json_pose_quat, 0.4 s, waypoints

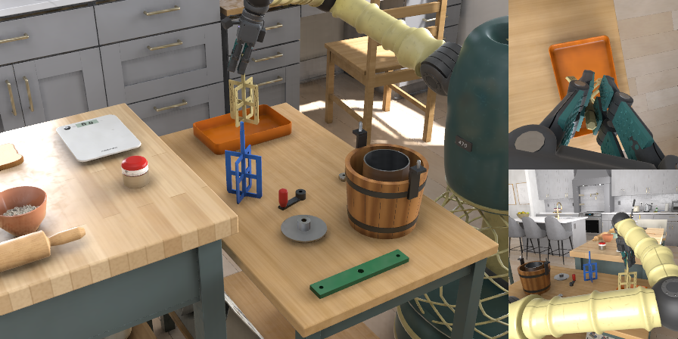R 622 -521 233, 27 -15 -95, -47 -88 0, 11. Camera 1530 1201 1010, -42 -76 -50, -87 50 -2
{"arm": {"position": [0.622, -0.521, 0.233], "rotation": [0.040, 0.959, -0.237, 0.153], "gripper": 0.011}}

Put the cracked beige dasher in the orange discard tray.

{"arm": {"position": [0.622, -0.525, 0.197], "rotation": [0.041, 0.960, -0.230, 0.156], "gripper": 0.000}}
